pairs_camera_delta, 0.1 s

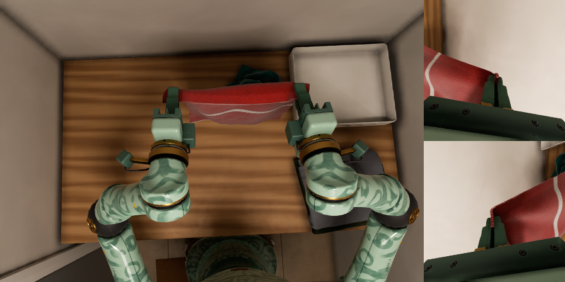R 173 -98 664, -11 -84 53, 0 53 85, 3. L -75 -90 661, 0 -85 53, -3 -53 -85, 3. Base. Camera 2025, 0 -14 -99

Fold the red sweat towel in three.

R: position x=+0 y=+0 z=-2 rotation rx=+0.0 ry=+0.4 rz=-0.1 grip=-3 | L: position x=+1 y=+1 z=+0 rotation rx=-0.2 ry=+0.3 rz=+0.1 grip=-3 | base forward=+0 left=+0 turn_left=+0.0
